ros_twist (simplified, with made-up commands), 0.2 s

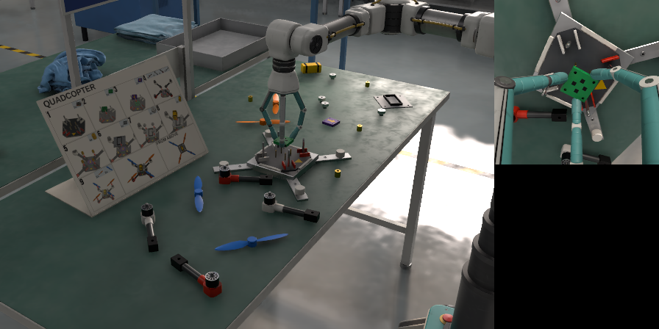R 610 -43 81, 0 0 -100, -99 17 0, 39, tips 0 -21 198, 25 15 199, -25 14 199. Base. Camera 94 1335 817, 36 -80 -49, -91 -41 0

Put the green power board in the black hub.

twist: {linear: {x: -0.001, y: -0.002, z: -0.003}, angular: {x: 0.00, y: 0.00, z: 0.00}}
gripper: {position: 0.024}
thumb: {thumb_x: 0.000, thumb_y: 0.000, thumb_z: 0.000}
index: {index_x: 0.000, index_y: 0.000, index_z: 0.000}
middle: {middle_x: 0.000, middle_y: 0.000, middle_z: 0.000}
cmd_vel: {linear: {x: 0.000, y: 0.000}, angular: {z: 0.00}}
